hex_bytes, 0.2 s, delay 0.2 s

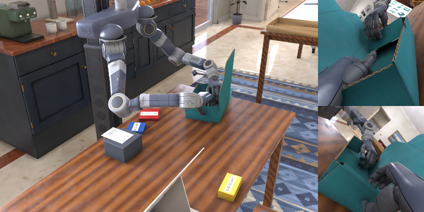R 203 775 1390, 36 88 31, 36 -43 83, 35, tips 15 24 124, 21 73 125, 4 73 125, -13 78 122, -27 73 110. L 275 830 1568, 1 86 -51, -10 50 86, 0, tips 60 -93 84, 23 -58 116, 5 -65 122, -12 -57 116, -31 -56 103. Base. Camera 1596, -1 48 88, 100 3 0

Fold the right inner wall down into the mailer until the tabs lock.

800800800800800800A498037E27FF8008157FF800800800800800800800800800800800800800800800FFF800800800800800800800800800800800800800800800800800800
